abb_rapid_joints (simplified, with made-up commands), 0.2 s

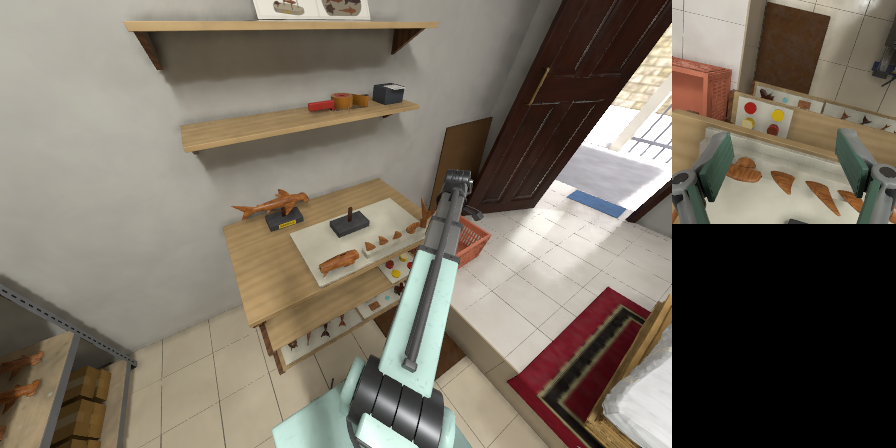R joints 56 101 92 92 -9 -96 -73, 383 -563 267, -8 -16 -98, -27 95 -13, 84. Torso joints 680. Base. Camera 28 130 877, 65 -36 -67, -48 -88 0
MoveAbsJ [56.4,100.8,92.3,92.3,-8.9,-95.7,-73.0], v10, fine, tool0;
g_MoveTo 84.0;
Set_torso [679.7];
Set_base [0.0,0.0,0.0];

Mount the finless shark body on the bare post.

MoveAbsJ [50.3,99.5,70.3,70.4,-11.8,-92.4,-75.4], v500, fine, tool0;
Set_base [-0.1,0.0,0.0];
